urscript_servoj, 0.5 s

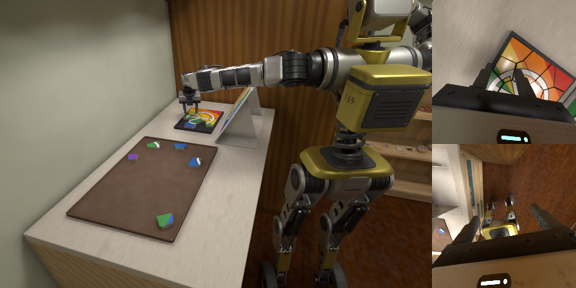R joints 109 34 -65 110 -60 116 -93, 321 -118 1258, 0 0 -100, 0 -100 0, 110. L joints 60 63 -71 50 -90 57 -16, 518 568 895, 32 1 -95, 1 -100 0, 50. Torso joints 485. Base. Camera -667 501 1441, 84 -5 -54, -6 -100 0
servoj([1.9093, 0.5863, -1.1390, 1.9195, -1.0436, 2.0181, -1.6192]) # right
rq_move(0) # right
servoj([1.0469, 1.0939, -1.2429, 0.8684, -1.5676, 0.9911, -0.2855]) # left
rq_move(138) # left
set_torso([0.485])
set_base([0.000, 0.000, 0.0000])

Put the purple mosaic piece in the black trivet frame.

servoj([1.9098, 0.5862, -1.1387, 1.9201, -1.0430, 2.0180, -1.6183]) # right
servoj([1.0540, 1.1736, -1.2470, 0.9624, -1.5851, 1.0215, -0.1791]) # left
set_base([0.000, 0.000, -0.0001])
